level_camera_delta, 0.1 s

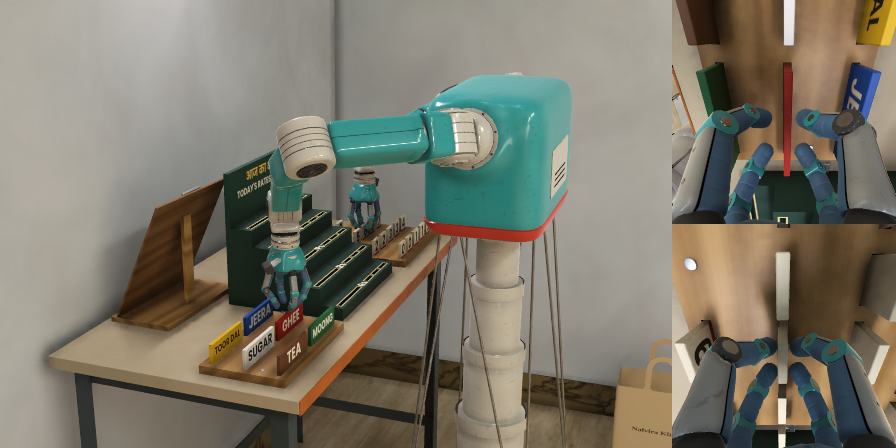R 73 782 2570, 0 100 0, 40 0 -92, 20, tips 0 -18 123, 16 0 123, 0 16 124, -17 0 123. L -111 749 1906, 0 100 0, -92 0 -39, 33, tips 0 23 123, 23 0 123, 0 -23 123, -23 0 123. Base. Camera 1618, 0 29 96, 100 1 0

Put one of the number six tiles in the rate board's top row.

R500503500500500500491t500504500i495500500m500494499r505500500 L500500500500500500501t500500500i501500499m500499499r500500499 B500500500
